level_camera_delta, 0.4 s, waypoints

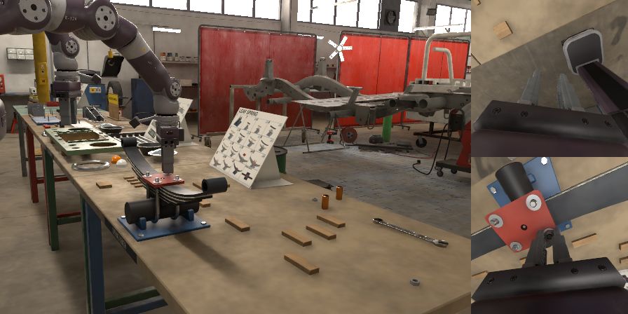R -189 273 1146, 0 100 0, -32 0 95, 16. L -517 161 1281, -1 100 0, -4 0 -100, 32. Base. Camera 425, 0 20 98, 100 -2 0

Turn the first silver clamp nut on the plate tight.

R498500499500603500484 L499500500 B500500500
